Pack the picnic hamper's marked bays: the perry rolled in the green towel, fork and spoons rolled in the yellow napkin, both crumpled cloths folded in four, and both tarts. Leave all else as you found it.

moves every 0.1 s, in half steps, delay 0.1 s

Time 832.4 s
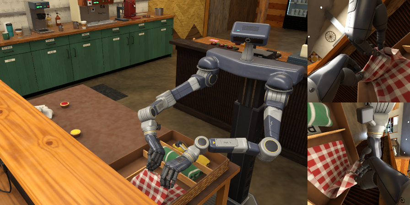C526 R502702499464584459581507442000t517542623i521558626m504556626r487548622l472551609e520669604 L518709479464584459567554551000t518458623i520443626m504445625r487450622l473449609e634684510

R534528536519500482500 L530522529519500482500
R533530532519500482500 L527524527519500480500
R533532532519500482500l501499500e503502497 L527524525519500480500
R530530529518500482500e503500497 L524522524518500482500
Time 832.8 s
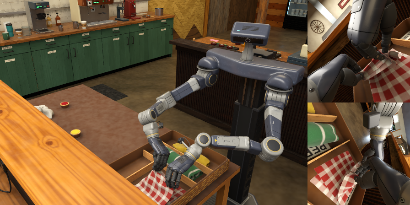C526 R510710506477593472582503443000t517542623i521558626m504555626r487548622l472551609e521671605 L524714485477593472573536558000t518458623i520443626m504445625r487450622l473449609e635682509

R516516518511500488500 L515512516512502490500
R507504508
hold
hold
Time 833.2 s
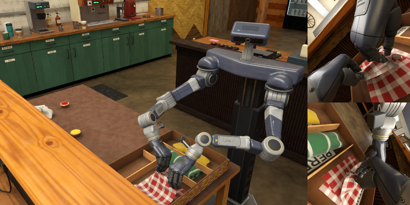C526 R513713510484596479582501443000t518542623i521558626m504555626r487548622l473550609e521672605 L527717488483596479576527559000t518458623i520443626m504445625r487450622l473449609e635682508

hold
hold
L500500500
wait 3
R498510513503500497500 L497510509503498495500
